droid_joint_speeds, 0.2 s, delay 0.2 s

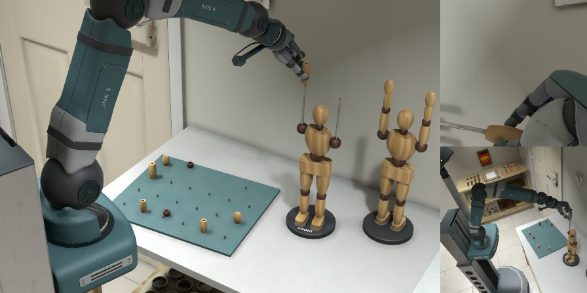R joints -7 17 100 11 -54, 688 54 423, 46 -44 -77, 69 73 0, 9, tips 15 29 124, 15 61 125, 7 45 62. Torso joints 626. Camera -395 -1052 1194, 51 67 -54, 80 -60 0

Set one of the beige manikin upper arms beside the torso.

[0.00, 0.03, 0.03, -0.06, 0.00, 1.00, 0.000, 0.000, 0.000, 0.000, 0.000, 0.000, 0.000, 0.000, 0.000, 0.000]
